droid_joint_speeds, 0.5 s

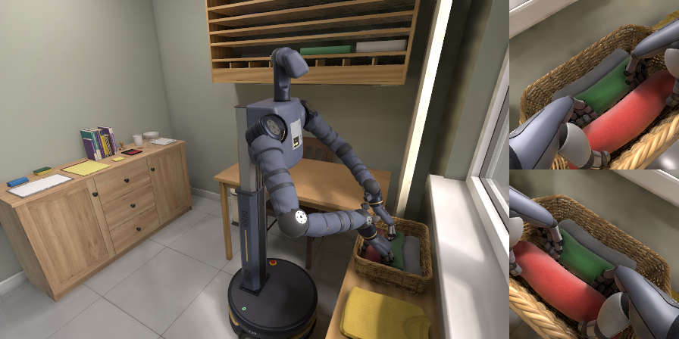R joints 39 35 -74 92 32 -50 61, 495 -86 46, -19 22 -96, 98 15 -16, 61, tips 15 9 124, 21 85 125, 4 84 125, -13 85 122, -27 87 109. L joints 41 30 -75 90 32 -51 59, 499 52 48, -20 -20 -96, -97 20 16, 61, tips 15 -8 125, 21 -85 126, 4 -85 125, -13 -85 122, -28 -87 109. Torso joints 763. Base. Camera 472 -1041 788, -44 81 -39, 89 46 -3

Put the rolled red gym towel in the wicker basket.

[0.01, 0.02, 0.01, 0.05, -0.01, -0.04, 0.01, 0.36, 0.000, 0.000, 0.000, 0.000, 0.000, 0.000, 0.000, 0.000, 0.000, 0.000, 0.000, 0.000, 0.000, 0.000, 0.000, 0.01, 0.01, 0.02, 0.04, -0.01, -0.02, 0.01, 0.36, 0.000, 0.000, 0.000, 0.000, 0.000, 0.000, 0.000, 0.000, 0.000, 0.000, 0.000, 0.000, 0.000, 0.000, 0.000, 0.000, 0.000, 0.000, 0.000]
